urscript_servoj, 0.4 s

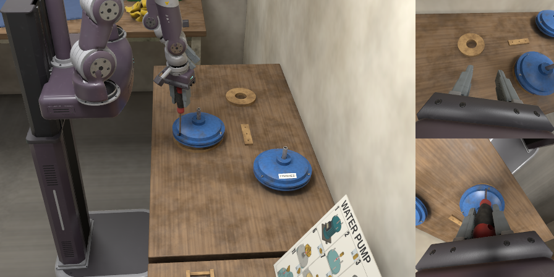R joints -27 16 25 128 23 6 -53, 307 -53 197, 6 8 -99, -84 54 -1, 34. L joints 37 24 46 124 133 55 -15, 367 250 170, 68 -25 -69, -34 -94 0, 48. Torso joints 806. Base. Camera 261 -1403 1080, 8 79 -61, 100 -9 2
servoj([-0.4687, 0.2735, 0.4434, 2.2310, 0.4056, 0.1081, -0.9286]) # right
rq_move(164) # right
servoj([0.6384, 0.4153, 0.8031, 2.1672, 2.3160, 0.9575, -0.2555]) # left
rq_move(124) # left
set_torso([0.806])
set_base([0.000, 0.000, 0.0000])

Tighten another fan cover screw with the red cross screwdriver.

servoj([-0.4695, 0.2770, 0.4205, 2.2454, 0.3876, 0.1135, -0.9082]) # right
rq_move(251) # right
